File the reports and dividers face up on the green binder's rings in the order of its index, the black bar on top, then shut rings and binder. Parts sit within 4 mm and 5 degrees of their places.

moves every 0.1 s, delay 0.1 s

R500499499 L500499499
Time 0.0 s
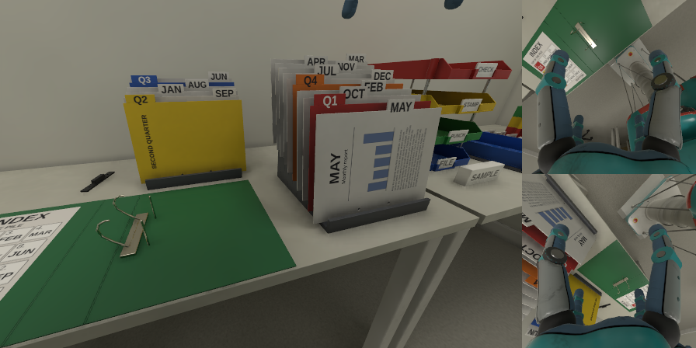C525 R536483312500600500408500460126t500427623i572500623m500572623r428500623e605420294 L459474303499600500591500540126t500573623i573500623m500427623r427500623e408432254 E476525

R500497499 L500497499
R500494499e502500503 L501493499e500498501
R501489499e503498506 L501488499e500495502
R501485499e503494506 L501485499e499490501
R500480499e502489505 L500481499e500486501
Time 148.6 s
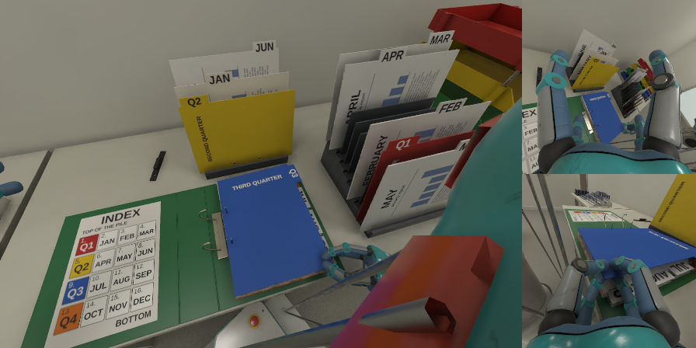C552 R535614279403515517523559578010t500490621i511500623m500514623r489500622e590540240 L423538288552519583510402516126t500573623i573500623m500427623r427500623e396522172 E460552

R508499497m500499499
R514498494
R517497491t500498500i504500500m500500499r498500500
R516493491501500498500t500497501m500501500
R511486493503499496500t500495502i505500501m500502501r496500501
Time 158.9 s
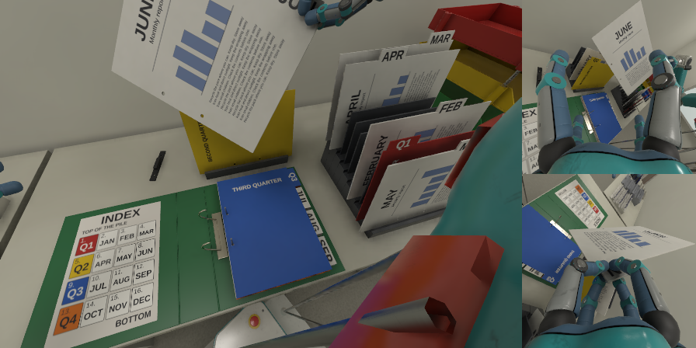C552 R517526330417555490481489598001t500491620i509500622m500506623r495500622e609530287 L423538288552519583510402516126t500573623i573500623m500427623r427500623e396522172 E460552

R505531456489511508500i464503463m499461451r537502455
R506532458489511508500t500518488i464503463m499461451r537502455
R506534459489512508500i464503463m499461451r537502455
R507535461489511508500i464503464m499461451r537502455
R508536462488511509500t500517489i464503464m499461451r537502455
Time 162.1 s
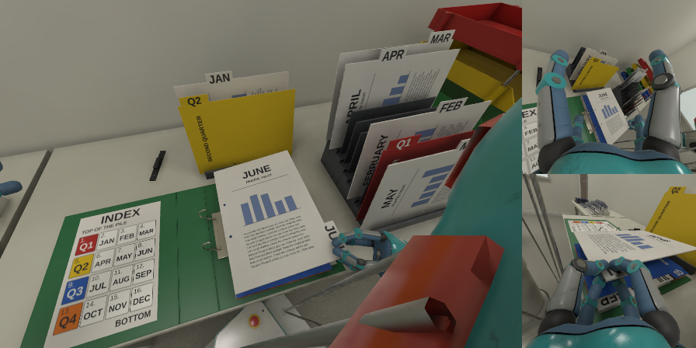C552 R537604282402510517520558579002t500490621i509500622m500506623r495500622e591537233 L423538288552519583510402516126t500573623i573500623m500427623r427500623e396522172 E460552

R500499500i464505464
R501499500i464505463
Ri464505463
Ri464505463m500461445
Ri464505463
Ri464505463
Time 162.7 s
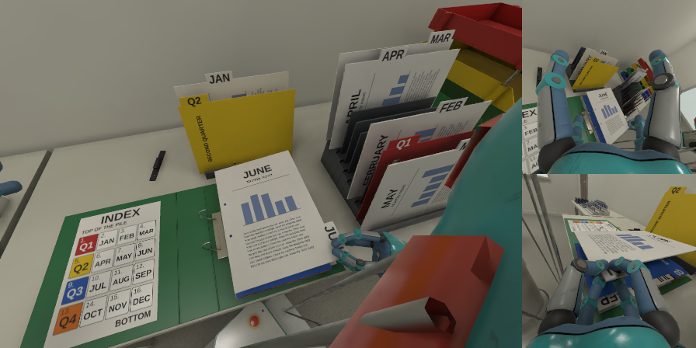C552 R537604282402510517520558579002t500490621i509500622m500506623r495500622e590537234 L423538288552519583510402516126t500573623i573500623m500427623r427500623e396522172 E460552

R500499500i464505464
R500500500i464505464
R500500500i464505464
R500500499500500502500t500516490i464506464
R500501499i464506464
R500502500501499501500i464506464
R500503500i464506464
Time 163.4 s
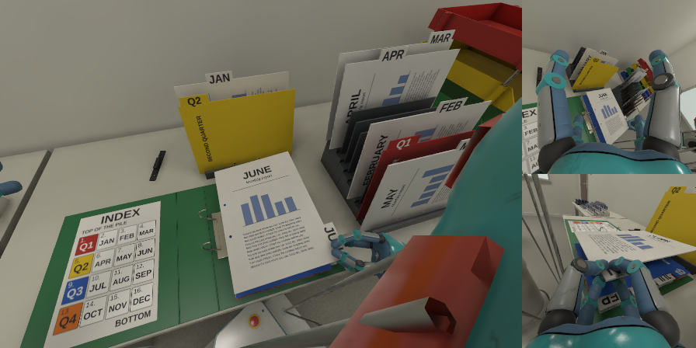C552 R537605282402509517519558579002t500490621i509500622m500506623r495500622e590538235 L423538288552519583510402516126t500573623i573500623m500427623r427500623e396522172 E460552

R500504500i464506464m500461444
R500506500i464506464
R500508500i464506464
R500510500i464506464
R500511500i464506464
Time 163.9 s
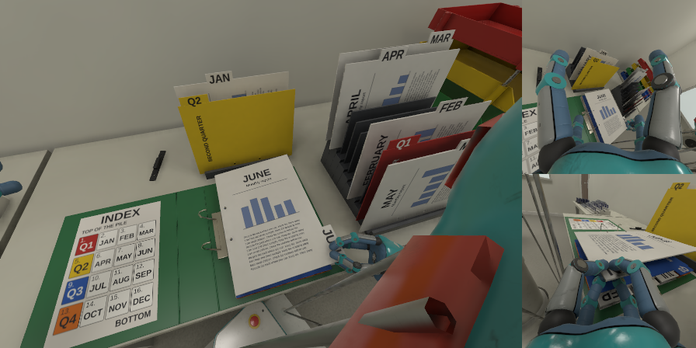C552 R537609282402509516518558580002t500490621i509500622m500506623r495500622e588540240 L423538288552519583510402516126t500573623i573500623m500427623r427500623e396522172 E460552

R499510500i464506464
R500506500i464506464
R500502500i464506464
Ri464506464
Ri464507464m500461443
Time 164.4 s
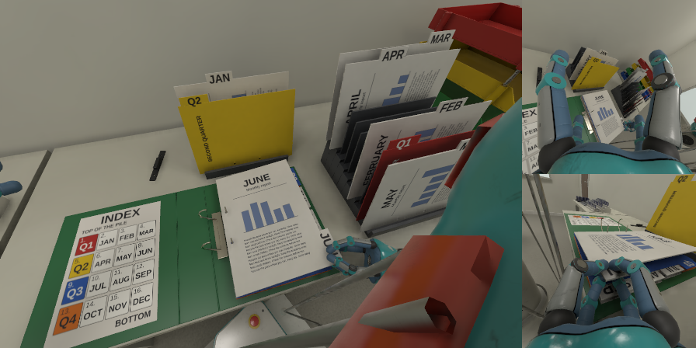C552 R537613283402509516519558580002t500490621i509500622m500506623r495500622e587542244 L423538288552519583511402516126t500573623i573500623m500427623r427500623e396522172 E460552

Ri464507464
R500498500500500500500t500508496i478503485m500472476r523500483
Rt500501500i499500500m500499500r501500500
Rt500498500i501500500m500501500r499500500
Ri502500500m500501500r499500500
R500499500m500500499r500500499
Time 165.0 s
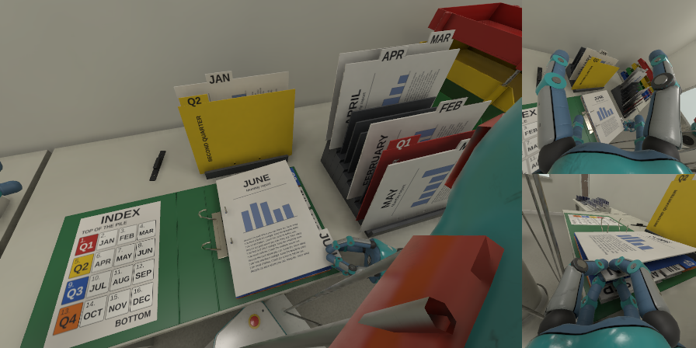C552 R537613283402510516519558579006t500489622i510500623m500508624r493500623e587542244 L423538288552519583511402516126t500573623i573500623m500427623r427500623e396522172 E460552

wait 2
Rr501500499
Rm500498499
Rr502500499
Ri500500499m500498498
R502499499
R505499497r502500498
R510499495m500497499
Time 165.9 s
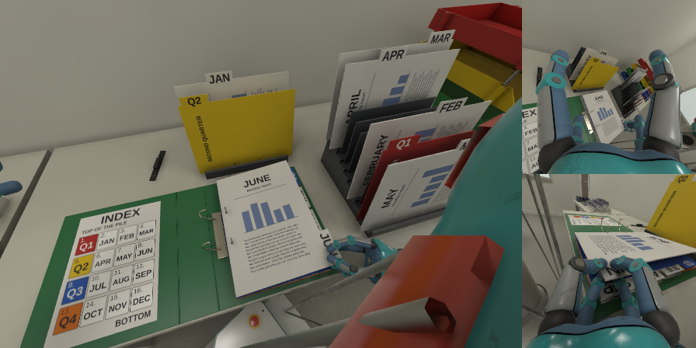C552 R538613282402509516518558580008t500488621i511500622m500509623r492500622e587542244 L423538288552519583510402516126t500573623i573500623m500427623r427500623e396522172 E460552

R516499492r503500498
R523497491501500500500t500499499i501500500m500498499r502500499
R528494492502498499500r501500499
R531489497505496497500t500499500i502500500m500502499r496500500
R532484502507494496500t500499501i503500501m500507500r492500501
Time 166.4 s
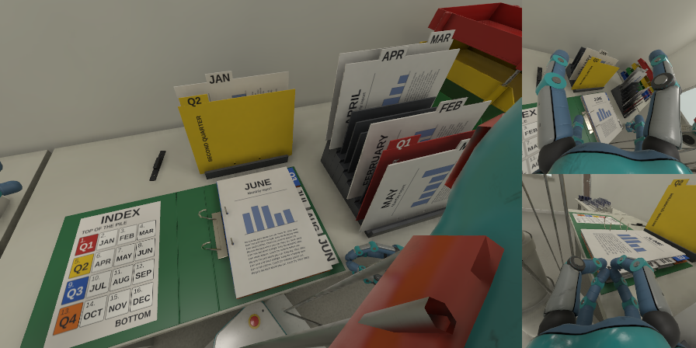C552 R551611279402511514517554582009t500486621i512500621m500509622r492500621e593539242 L423538288552519583510402516126t500573623i573500623m500427623r427500623e396522172 E460552

R535479507509492494500t500498502i504500502m500507501r492500502
R537476511511490493500t500498502m500506501r493500502
R539474512512489493500t500498501i502500501
R539474512512489493500
R540474512512489493500m500501500
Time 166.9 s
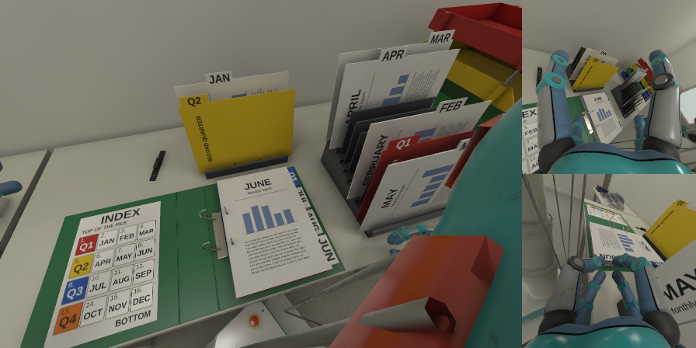C552 R569601283402521500508537592018t500484623i516500623m500516623r484500623e606532241 L423538288552519583511402516126t500573623i573500623m500427623r427500623e396522172 E460552

R541474512512489493500
R541474512512489493500e528478510
R541474513512489493500
R541475512512490493500
R541474512512490493500
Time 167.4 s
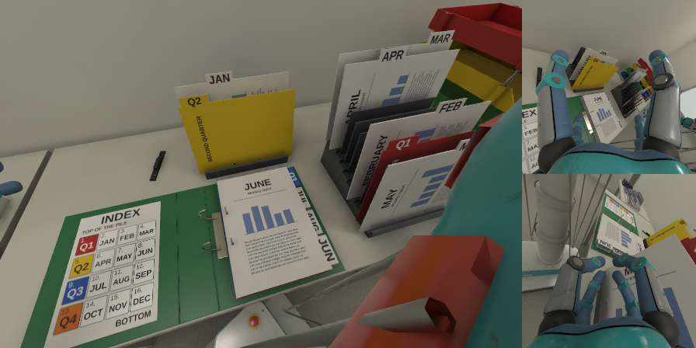C552 R591588289407535487492515598019t500484623i516500623m500516623r484500623e621521245 L423538288552519583511402516126t500573623i573500623m500427623r427500623e396522172 E460552

R541474513512489493500
R540475513512489493500
R540475514512489493500
R538476514512489493500
R535477515512489493500
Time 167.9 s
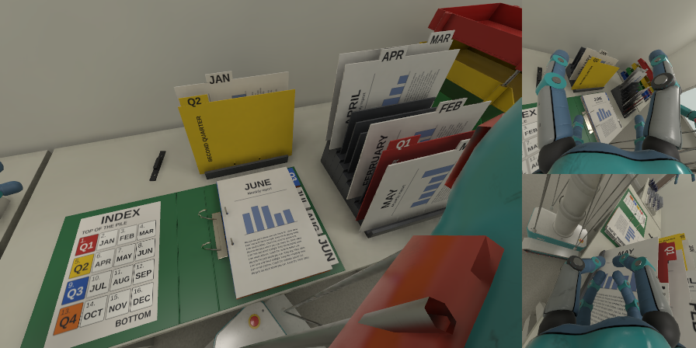C552 R616573297418553478470494595019t500484623i516500623m500516623r484500623e633507252 L423538288552519583510402516126t500573623i573500623m500427623r427500623e396522172 E460552

R533478515512489493500
R531479516512490493500
R527481517512490493500
R524482518513489492500
R521484519512489492500
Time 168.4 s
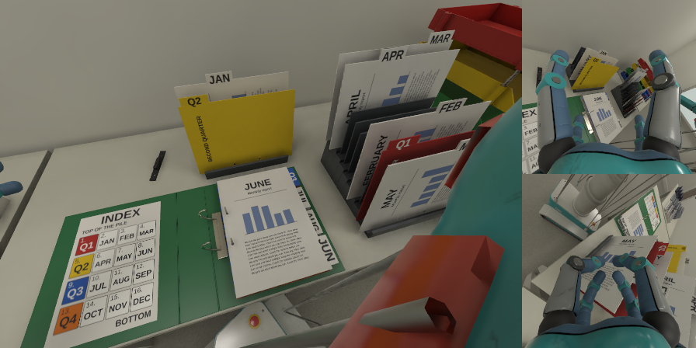C552 R631564305430567477452480585019t500484623i516500623m500516623r484500623e637500258 L423538288552519583510402516126t500573623i573500623m500427623r427500623e396522172 E460552

R516486520512490492500
R512489521512490492500
R508491523512489492500
R504494524512489492500
R500497525512490492500
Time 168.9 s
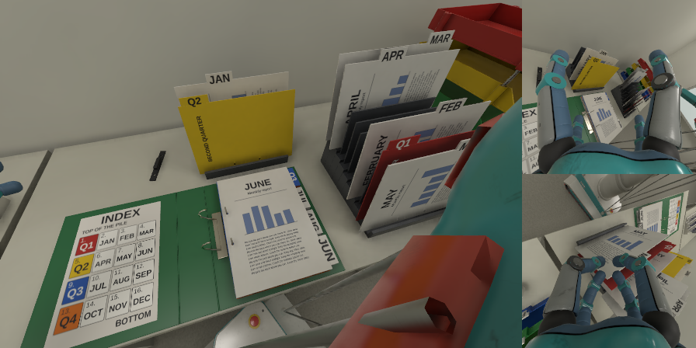C552 R638559317445581481432471568019t500484623i516500623m500516623r484500623e640494263 L423538288552519583510402516126t500573623i573500623m500427623r427500623e396522172 E460552

R496500524511491492500e501496507
R493504521510492493500
R492507516508493495500
R493507510505496497500
R495506505502498498500
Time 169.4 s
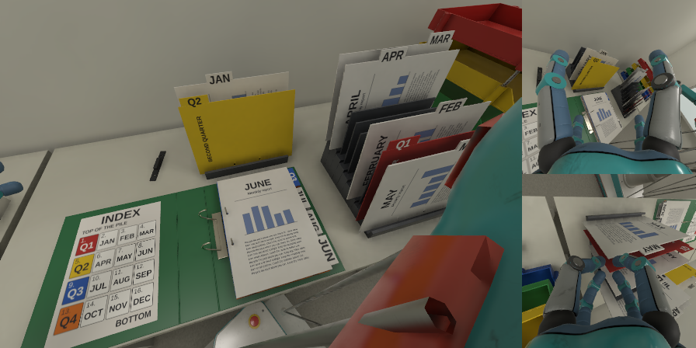C552 R635561329458590489419469550019t500484623i516500623m500516623r484500623e640493266 L423538288552519583511402516126t500573623i573500623m500427623r427500623e396522172 E460552

R497504501
R499501500
hold
hold
R498503500
R494507499
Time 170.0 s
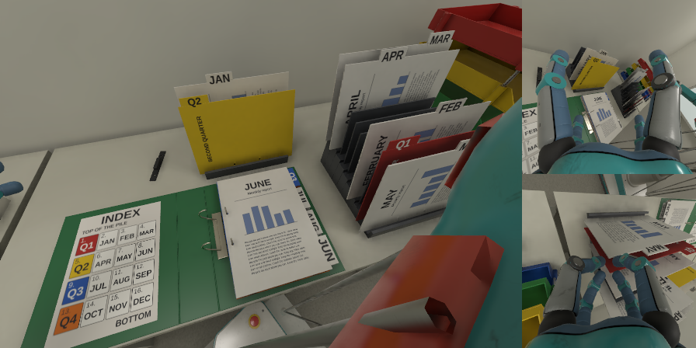C552 R634563329459591489419469549019t500484623i516500623m500516623r484500623e639495267 L423538288552519583510402516126t500573623i573500623m500427623r427500623e396522172 E460552

R490512498
R487515497
R487516497500499499500
R489516497
R493514496500500500500
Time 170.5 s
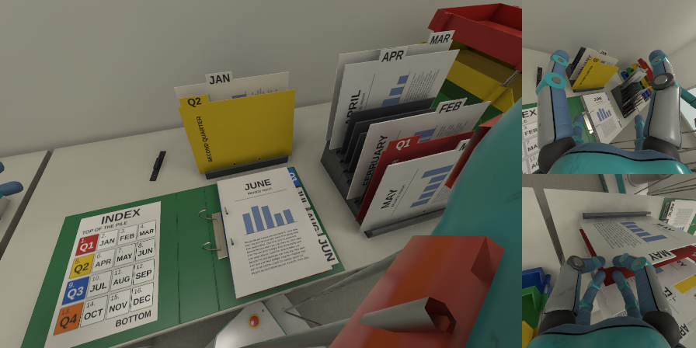C552 R629570328460591489418470549019t500484623i516500623m500516623r484500623e638498266 L423538288552519583510402516126t500573623i573500623m500427623r427500623e396522172 E460552

R497511496
R499507497
R499504498
hold
hold
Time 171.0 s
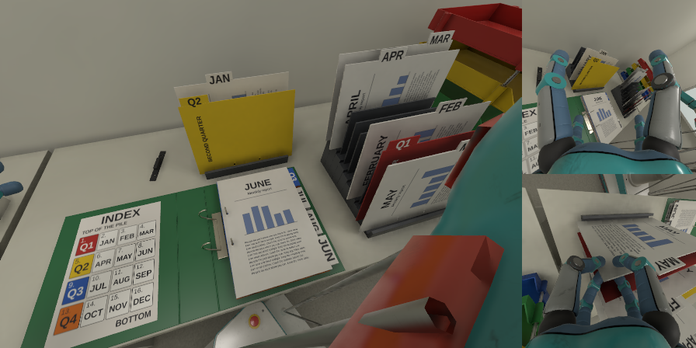C552 R627575327460591489418470549019t500484623i516500623m500516623r484500623e636501265 L423538288552519583511402516126t500573623i573500623m500427623r427500623e396522172 E460552

Rt500503500i496500500m500496500r504500500
Rt500504500i495500500m500495500r505500500
Rt500504500i495500500r505500500
Rt500504501i494500500m500495500r506500500
Rt500504501i494500500m500495500r506500500
Rt500505500i494500500m500497500r506500500
Rt500500499i494500499m500500499
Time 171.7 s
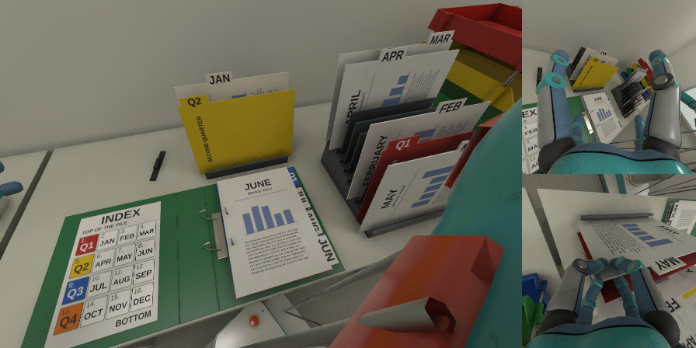C552 R627575327460591489418470549009t500489624i509500624m500512624r490500624e636501265 L423538288552519583510402516126t500573623i573500623m500427623r427500623e396522172 E460552

Rt500508495i489500493m500488493r511500493
Rt500520487i473500479m500471479r528500478
Rt500529477i463500461m500460462r538500460
Rt500529475i461500457m500460459r539500457
Rt500528476m500461461
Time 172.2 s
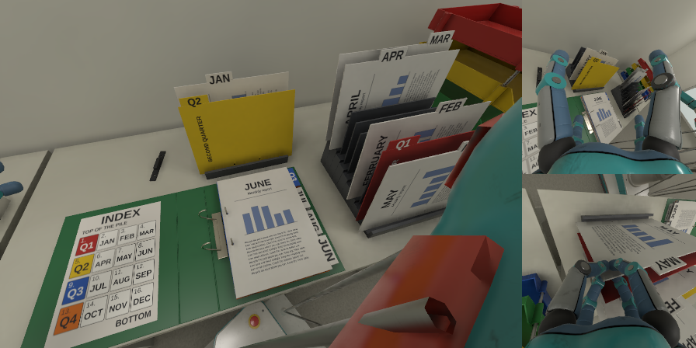C552 R627575327460591488418470549002t500493622i507500623m500508622r493500623e637501265 L423538288552519583510402516126t500573623i573500623m500427623r427500623e396522172 E460552

Rm500462461r538500458
Rt500527477
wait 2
R501498500
R501494500
R500488501500501501500
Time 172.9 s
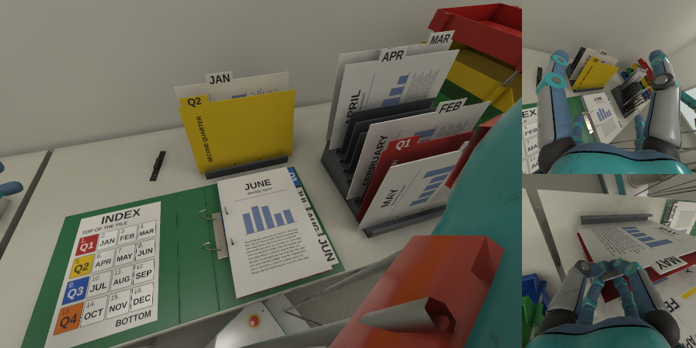C552 R627575327460591488418470549001t500493622i507500623m500508622r493500622e637501265 L423538288552519583510402516126t500573623i573500623m500427623r427500623e396522172 E460552

R499483501499501503500
R498479501497501505500
R495477500495501507500
R488479498495502507500
R481481495495502506500
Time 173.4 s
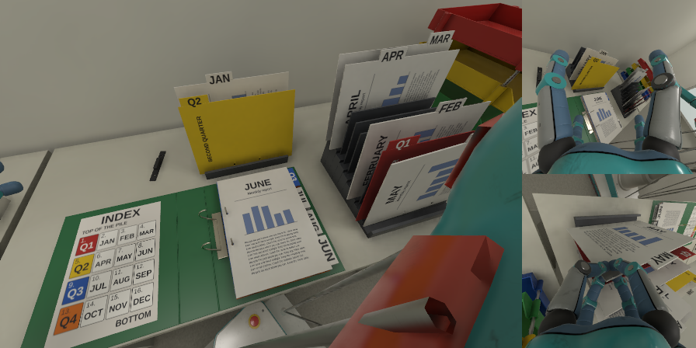C552 R626566327454587484420468551001t500494621i507500623m500508622r493500622e638498267 L423538288552519583511402516126t500573623i573500623m500427623r427500623e396522172 E460552

R473485492497501504500t500526478i461500456r538500459
R466488491
R462489490
R459490489
R455491488e500500491
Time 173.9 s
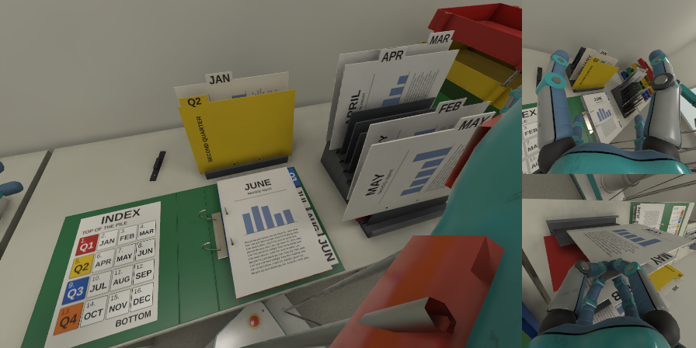C552 R608559322450584481423466554001t500493621i507500623m500508622r493500622e638497260 L423538288552519583511402516126t500573623i573500623m500427623r427500623e396522172 E460552

R452491487
R450491486499500501500
R449491486
R448491486
R448491486
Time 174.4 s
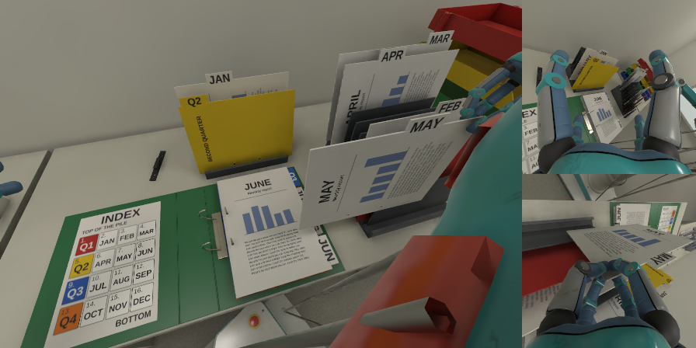C552 R581554315449584481423466554001t500493621i507500623m500508622r493500622e638498260 L423538288552519583510402516126t500573623i573500623m500427623r427500623e396522172 E460552

R449491486t500526479i461501455m500462462r538501459
R450491486
R454492488498502502500
R462492490495504504500
R470493492493506507500
